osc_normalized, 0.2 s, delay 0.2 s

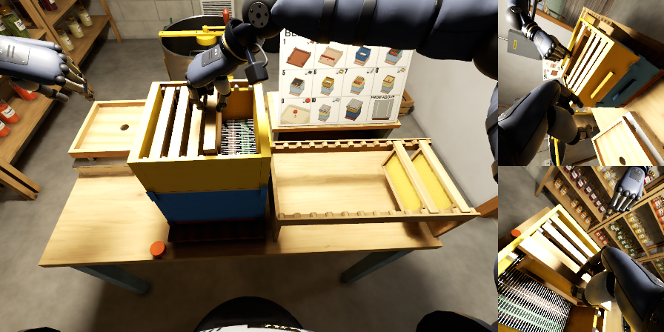R 534 66 364, 18 2 -98, -1 100 1, 7, tips 17 31 124, 17 62 126, 6 45 63, -10 43 56, -22 42 51. L 528 336 401, 43 0 -91, -2 100 0, 22, tips 15 -21 124, 15 -73 126, 6 -44 74, -10 -40 66, -22 -39 59. Base. Camera 124 -2 703, 59 -2 -81, -3 -100 0

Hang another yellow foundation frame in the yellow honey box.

[0.000, 0.000, -0.046, 0.000, 0.000, 0.000, 1.00, 0.000, 0.000, 0.000, 0.000, 0.000, 0.000, 0.000, 0.000, 0.000, 0.000, 0.000, 0.000, 0.000, 0.000, 0.000, 0.000, 0.000, 0.000, 0.000, 0.000, 0.000, 0.54, 0.000, 0.000, 0.000, 0.000, 0.000, 0.000, 0.000, 0.000, 0.000, 0.000, 0.000, 0.000, 0.000, 0.000, 0.000, 0.000, 0.000, 0.000]
